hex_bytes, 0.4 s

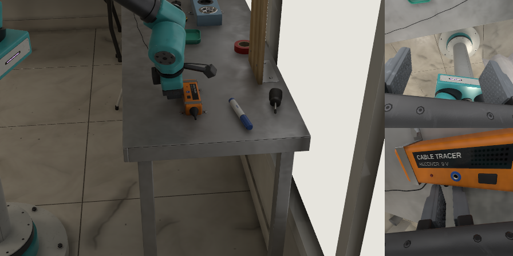R -51 775 1357, 6 90 43, 9 42 -90, 14. L -129 474 1638, 0 100 0, -28 0 -96, 94. Camera 801, 0 55 84, 100 0 0

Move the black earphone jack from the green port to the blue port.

8017FE8447F37FE7FFDB0801800800800800800000
